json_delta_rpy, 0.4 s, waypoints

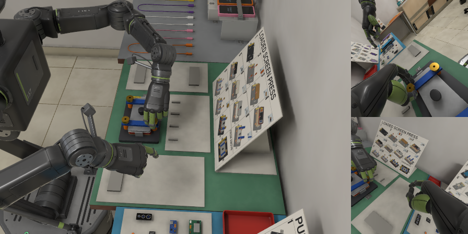R 467 -298 153, -6 32 -94, 98 19 0, 0, tips 32 78 94, 29 110 121, 5 40 64, -10 37 59, -22 37 54. L 491 -50 58, -1 -1 -100, 14 99 -1, 21, tips 19 -28 124, 25 -61 125, 6 -66 125, -10 -43 56, -22 -42 51. Base. Camera 607 -860 934, -3 69 -73, 100 6 1

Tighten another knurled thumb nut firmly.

{"right": {"position": {"x": 0.0, "y": 0.3, "z": 0.1}, "thumb": {"thumb_x": 0.8, "thumb_y": 0.3, "thumb_z": 0.2}, "index": {"index_x": 0.0, "index_y": -0.7, "index_z": 0.1}, "middle": {"middle_x": 0.0, "middle_y": 0.0, "middle_z": 0.2}, "ring": {"ring_x": -0.1, "ring_y": -0.1, "ring_z": 0.0}, "little": {"little_x": 0.2, "little_y": 0.0, "little_z": -0.1}}, "left": {"position": {"x": 0.1, "y": 0.5, "z": -0.5}, "rotation": {"roll": 0.1, "pitch": 0.0, "yaw": -0.1}, "grip": 0.38, "thumb": {"thumb_x": -3.6, "thumb_y": 6.6, "thumb_z": 0.1}, "index": {"index_x": -0.9, "index_y": -11.8, "index_z": 0.0}, "middle": {"middle_x": 1.0, "middle_y": -5.8, "middle_z": 0.1}, "ring": {"ring_x": 0.1, "ring_y": 2.2, "ring_z": 7.9}, "little": {"little_x": 1.0, "little_y": 2.1, "little_z": 6.2}}, "base": {"forward": 0.1, "left": 0.1, "turn_left": 0.0}}
